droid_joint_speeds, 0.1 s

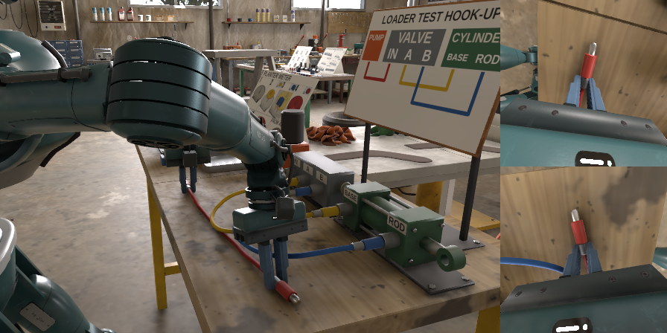R joints 102 50 -122 106 83 -75 138, 446 -289 14, 3 -20 -98, -99 -15 0, 13. L joints 69 45 -81 114 71 -97 157, 399 187 13, 1 12 -99, 100 -2 0, 13. Torso joints 389. Base. Camera 210 -836 390, 32 90 -30, 94 -33 -1

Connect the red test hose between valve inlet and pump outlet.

[0.05, 0.03, 0.01, 0.07, 0.01, -0.04, -0.02, 1.00, 0.03, 0.03, 0.02, 0.07, 0.03, -0.04, -0.01, 1.00, 0.001, 0.000, 0.000, 0.00]
